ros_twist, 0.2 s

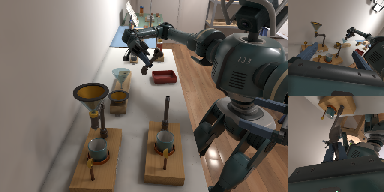R 363 -240 277, -8 93 -36, -73 -30 -61, 16. L 331 283 344, 40 -92 -7, -91 -40 6, 110. Base. Camera 796 559 669, -39 -75 -53, -90 44 3

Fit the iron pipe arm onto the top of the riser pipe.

right_twist: {linear: {x: -0.002, y: 0.004, z: -0.002}, angular: {x: 0.18, y: -1.84, z: 0.70}}
right_gripper: {position: 0.000}
left_twist: {linear: {x: 0.000, y: 0.000, z: 0.000}, angular: {x: 0.00, y: 0.00, z: 0.00}}
left_gripper: {position: 0.110}
cmd_vel: {linear: {x: 0.000, y: 0.000}, angular: {z: 0.00}}
